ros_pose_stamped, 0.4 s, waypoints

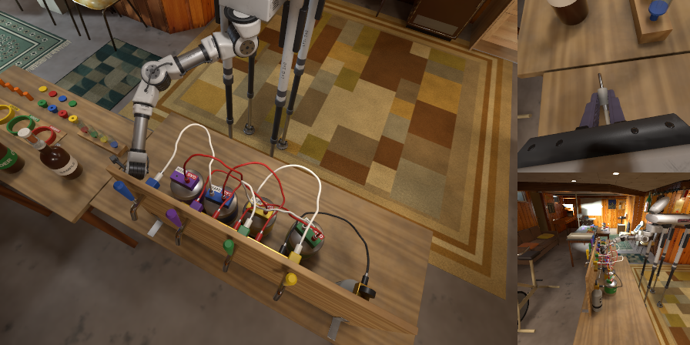R 849 -258 46, 5 -59 -80, -99 -10 1, 16. Base. Camera 1055 448 1085, -44 -17 -88, -45 89 5
pose: {position: {x: 0.8492, y: -0.2581, z: 0.0456}, orientation: {x: 0.706, y: -0.635, z: 0.228, w: 0.214}}
gripper: {position: 0.0159}
base: {forward: 0.0000, left: 0.0000, turn_left: 0.000}

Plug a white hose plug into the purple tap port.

pose: {position: {x: 0.8556, y: -0.2753, z: 0.1866}, orientation: {x: 0.735, y: -0.566, z: 0.315, w: 0.202}}
gripper: {position: 0.0004}
base: {forward: -0.0001, left: 0.0001, turn_left: 0.000}
